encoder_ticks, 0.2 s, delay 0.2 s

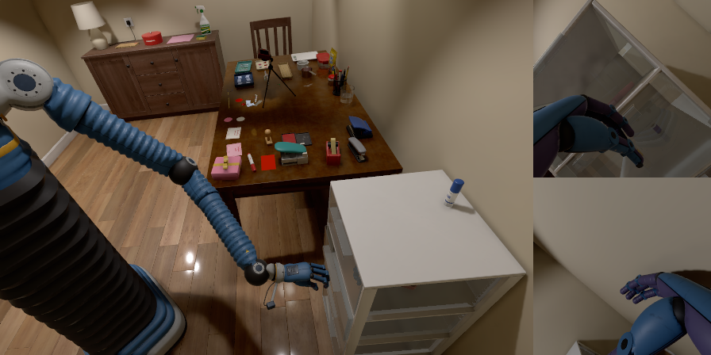R joints 50 31 -37 109 -141 48 -69, 812 -17 805, 28 95 -14, 94 -30 -15, 116, tips 15 -27 139, 23 111 142, 6 111 142, -11 111 137. L joints 21 33 -33 65 -43 -55 101, 805 580 162, 43 44 -79, -56 -56 -61, 25, tips 15 -22 144, 23 -61 142, 6 -62 142, -11 -62 137. Torso joints 460. Camera 1048 181 1103, -55 50 -67, 73 67 -10
2619,2399,1622,3284,447,2597,1261,116,15,-27,139,23,111,142,6,111,142,-11,111,137,2290,2420,1668,2792,1553,1427,3202,25,15,-22,144,23,-61,142,6,-62,142,-11,-62,137,460

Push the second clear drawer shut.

2619,2399,1622,3284,447,2596,1261,116,15,-27,139,23,111,142,6,111,142,-11,111,137,2311,2414,1669,2753,1545,1451,3211,26,15,-22,144,23,-61,142,6,-65,143,-11,-62,137,460
